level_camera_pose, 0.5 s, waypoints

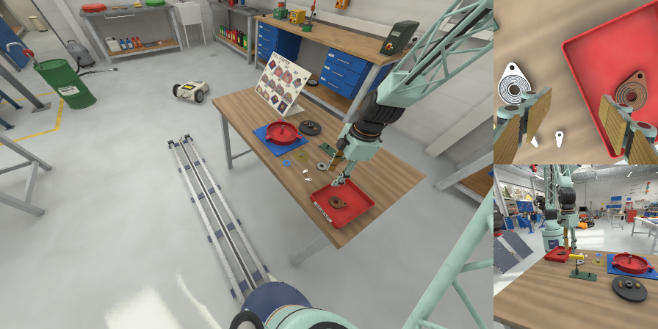R 399 615 429, 0 100 -2, -7 -2 -100, 72. Base. Camera 696, 0 78 62, 100 0 0
R600654357500600498493498400072 B500500500

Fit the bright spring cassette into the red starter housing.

R599660381500600500509500400072
